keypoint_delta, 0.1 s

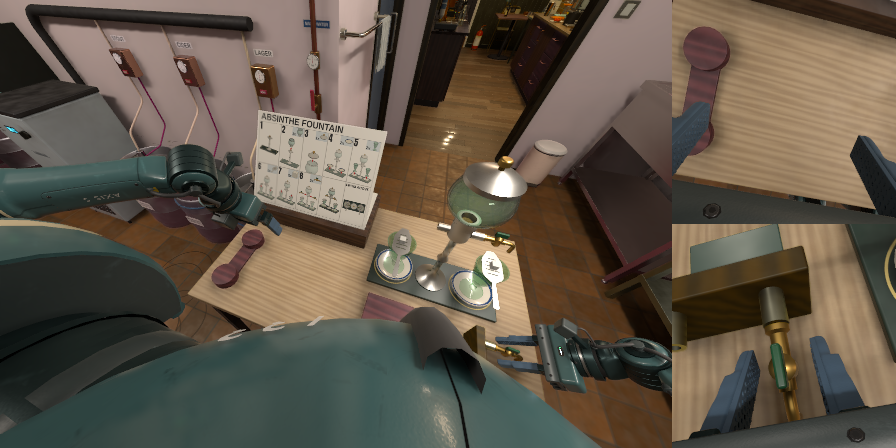R 394 597 122, -63 74 23, 35 0 94, 40. L -192 399 352, 12 94 32, 94 0 -35, 110. Base. Head 20 49. Camera 642, 0 75 66, 100 0 0

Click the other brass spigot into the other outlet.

R500500500512500531489500469 L500500500 B500500500
